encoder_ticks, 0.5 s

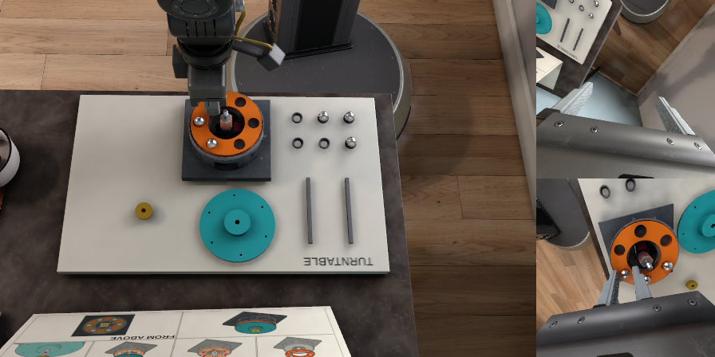R joints 98 52 -119 134 -70 -12 -90, 368 -326 845, 0 0 -100, 98 -19 0, 24. L joints 138 -4 -145 86 -32 52 -167, 566 79 1103, 0 0 -100, -17 98 0, 110. Torso joints 707. Camera 782 -359 1564, -35 11 -93, 21 98 3
3167,2634,693,3569,1254,1916,1021,24,3623,2003,393,3026,1681,2636,148,110,707

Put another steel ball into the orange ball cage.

3243,2576,719,3610,1234,1997,1124,30,3621,2002,391,3023,1681,2638,146,110,707
